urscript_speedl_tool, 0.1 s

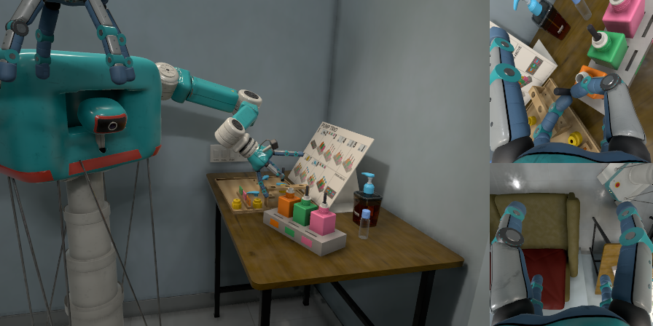R -193 6 410, 0 100 0, 54 0 84, 126, tips 0 -73 123, 72 0 123, 0 72 123, -72 0 123. L 128 307 1018, 78 62 8, 9 1 -100, 3, tips 0 8 110, 87 0 116, 0 -8 111, -79 0 120. Base. Camera 1222, 1 26 97, 100 -3 0

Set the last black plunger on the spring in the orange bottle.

speedl(in_tool([0.000, 0.000, 0.000, 0.00, 0.00, 0.00]), a=5) # right
rq_move(0) # right
set_thumb([0.000, 0.000, 0.000]) # right
set_index([0.000, 0.000, 0.000]) # right
set_middle([0.000, 0.000, 0.000]) # right
set_ring([0.000, 0.000, 0.000]) # right
speedl(in_tool([0.000, 0.000, 0.000, 0.00, 0.00, 0.00]), a=5) # left
rq_move(255) # left
set_thumb([0.000, 0.000, 0.000]) # left
set_index([0.000, 0.000, 0.000]) # left
set_middle([0.000, 0.000, 0.000]) # left
set_ring([0.000, 0.000, 0.000]) # left
set_base([0.000, 0.000, 0.00])
